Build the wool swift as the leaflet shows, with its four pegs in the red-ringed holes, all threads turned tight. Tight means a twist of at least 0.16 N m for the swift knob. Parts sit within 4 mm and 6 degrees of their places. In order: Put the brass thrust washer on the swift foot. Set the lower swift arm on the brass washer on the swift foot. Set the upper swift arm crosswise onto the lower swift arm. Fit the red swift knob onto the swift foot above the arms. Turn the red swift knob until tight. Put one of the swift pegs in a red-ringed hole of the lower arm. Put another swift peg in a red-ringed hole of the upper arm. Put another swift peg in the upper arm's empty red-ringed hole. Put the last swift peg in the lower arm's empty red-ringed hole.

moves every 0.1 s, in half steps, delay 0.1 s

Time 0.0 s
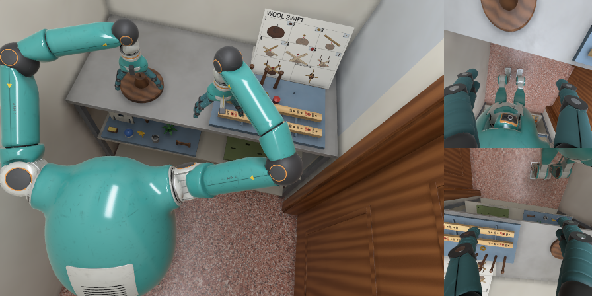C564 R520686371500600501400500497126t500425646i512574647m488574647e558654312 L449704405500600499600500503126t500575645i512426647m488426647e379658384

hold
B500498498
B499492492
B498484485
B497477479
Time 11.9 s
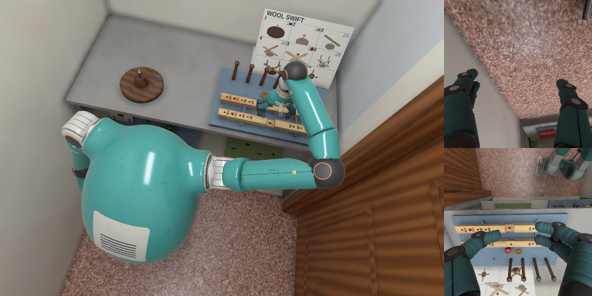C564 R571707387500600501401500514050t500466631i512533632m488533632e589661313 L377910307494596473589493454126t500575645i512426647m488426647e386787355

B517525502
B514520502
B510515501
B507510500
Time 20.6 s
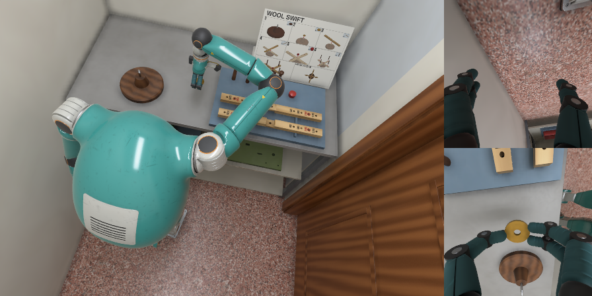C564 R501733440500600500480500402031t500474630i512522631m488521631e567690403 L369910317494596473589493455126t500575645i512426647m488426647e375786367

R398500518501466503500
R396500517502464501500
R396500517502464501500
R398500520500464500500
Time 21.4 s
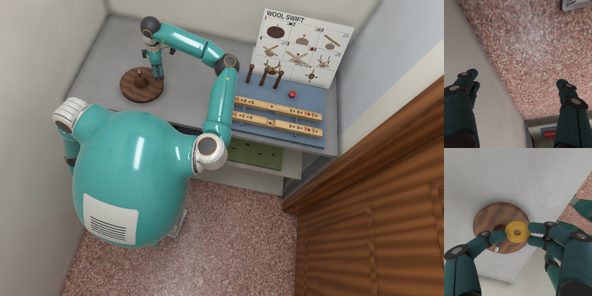C564 R456733448500600499533499406031t500474630i512522631m488521631e527690422 L369910318494596473589493455126t500575645i512426647m488426647e375786367

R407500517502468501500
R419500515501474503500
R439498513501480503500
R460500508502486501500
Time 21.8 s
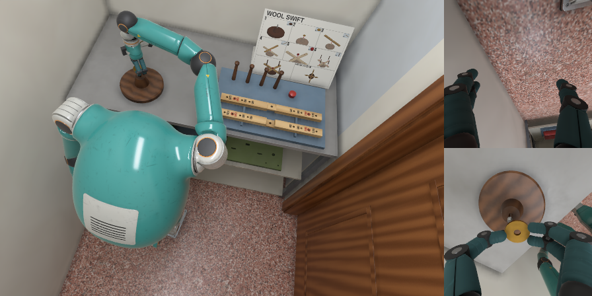C564 R436734451500600498553499415031t500474630i512522631m488521631e506689422 L369910318494596473589493455126t500575645i512426647m488426647e375786367

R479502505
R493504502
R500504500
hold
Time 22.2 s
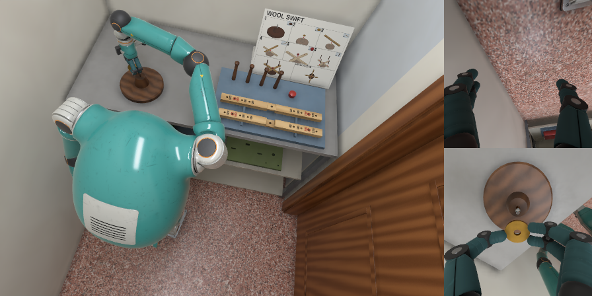C564 R432734452500600499557500418031t500474630i512522631m488521631e499688421 L369910318494596473589493455126t500575645i512426647m488426647e375786367

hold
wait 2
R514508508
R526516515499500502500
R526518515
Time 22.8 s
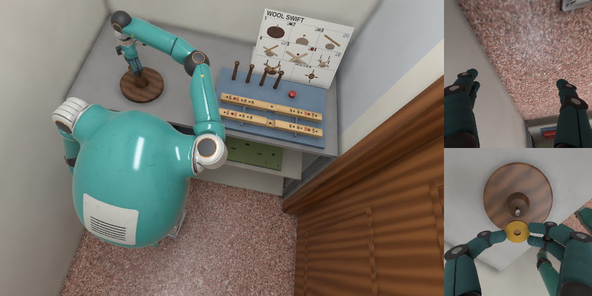C564 R433735452500600499557500418031t500474630i512522631m488521631e501689422 L369910318494596473589493455126t500575645i512426647m488426647e375786367

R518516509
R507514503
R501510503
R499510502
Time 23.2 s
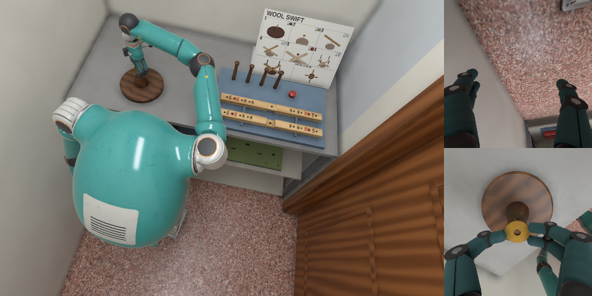C564 R438739454499600499557500418031t500474630i512522631m488521631e505692423 L369910317494596473589493455126t500575645i512426647m488426647e375786367

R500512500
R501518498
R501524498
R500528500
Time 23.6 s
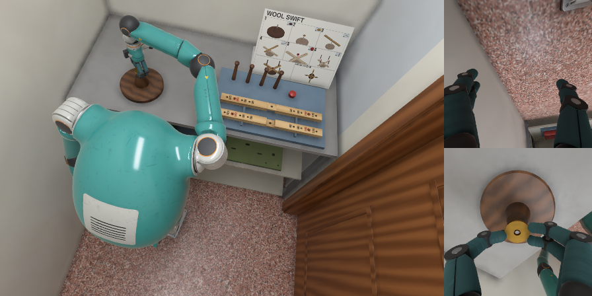C564 R438742455499600499557500418031t500474630i512522631m488521631e505693423 L369910318494596473589493455126t500575645i512426647m488426647e375786367

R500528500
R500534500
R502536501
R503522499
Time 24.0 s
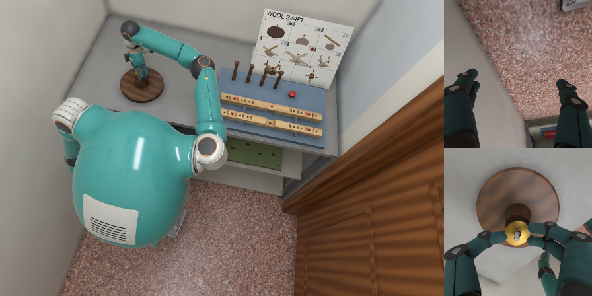C564 R437747455499600500557500418030t500475628i512522630m488521630e505696423 L369910317494596473589493455126t500575645i512426647m488426647e375786367

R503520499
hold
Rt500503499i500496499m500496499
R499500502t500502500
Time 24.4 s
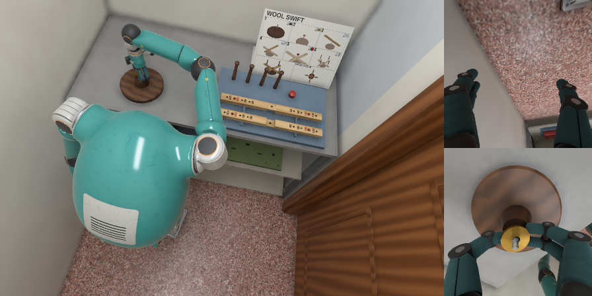C564 R438750454499600499557500418021t500480627i512519629m488518629e506698423 L369910318494596473589493455126t500575645i512426647m488426647e375786367

Rt500498503i500501503m500502503
Rt500489507i500510506m500511506
Rt500482509i500518508m500518508
R499496502t500484506i500517506m500517506
